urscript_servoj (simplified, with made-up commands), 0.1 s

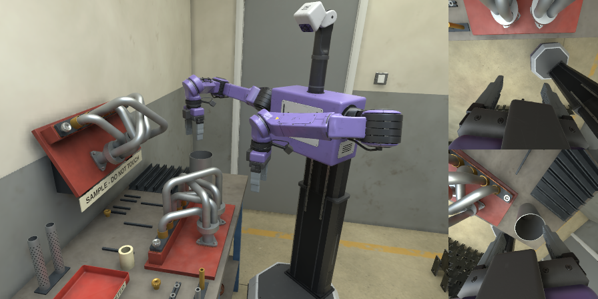R joints 124 82 69 121 -38 -121 83, 406 -340 1111, 0 0 -100, -2 -100 0, 80. L joints 109 35 75 117 -49 -96 48, 404 71 1051, 0 0 -100, -87 -50 0, 81. Torso joints 822. Base. Camera 1061 717 1523, -57 -74 -36, -79 61 2
right: servoj([2.1674, 1.4270, 1.1960, 2.1205, -0.6547, -2.1184, 1.4441])
right: rq_move(38)
left: servoj([1.8994, 0.6154, 1.3138, 2.0446, -0.8501, -1.6720, 0.8340])
left: rq_move(35)
set_torso([0.822])
set_base([0.000, 0.000, 0.0000])

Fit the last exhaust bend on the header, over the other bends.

halt
